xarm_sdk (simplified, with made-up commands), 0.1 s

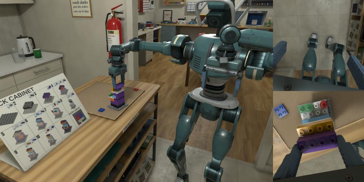R 381 -434 162, 0 0 -100, -100 -5 0, 62. L 393 140 302, 0 0 -100, 0 -100 0, 110. Base. Camera 1107 321 613, -69 -58 -43, -64 77 -1
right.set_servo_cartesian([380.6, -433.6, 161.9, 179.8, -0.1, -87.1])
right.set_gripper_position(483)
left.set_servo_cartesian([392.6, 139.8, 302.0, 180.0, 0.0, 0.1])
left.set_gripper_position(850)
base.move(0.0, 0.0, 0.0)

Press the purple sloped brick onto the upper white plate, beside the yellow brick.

right.set_servo_cartesian([380.6, -433.6, 149.9, 179.9, -0.2, -87.0])
right.set_gripper_position(405)
base.move(-0.1, -0.1, 0.0)
